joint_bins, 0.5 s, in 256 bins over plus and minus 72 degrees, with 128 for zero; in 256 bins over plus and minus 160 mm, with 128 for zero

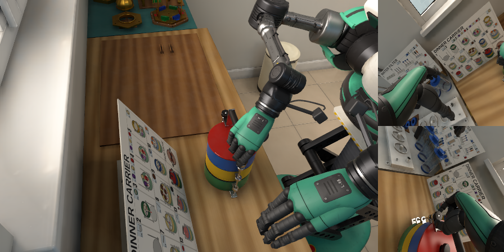R joints 115 15 -90 96 73 -68 40, 508 110 188, 11 -12 -99, 73 69 0, 10, tips 15 29 124, 16 65 126, 7 44 70, -9 40 63, -22 39 57. L joints 97 70 -48 106 79 -97 30, 505 334 315, 0 0 -100, -100 0 0, 96, tips 15 12 123, 21 -106 124, 4 -106 125, -13 -107 122, -28 -104 102. Torso joints 200. Base. Camera 738 527 802, -14 -66 -74, -98 18 2

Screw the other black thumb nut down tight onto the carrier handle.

128 128 128 128 128 128 128 41 117 118 130 135 138 130 128 128 128 128 128 128 128 128 128 128 128 128 128 128 128 128 255 128 128 128 128 128 128 128 128 128 128 128 128 128 128 128 128 128 128 128
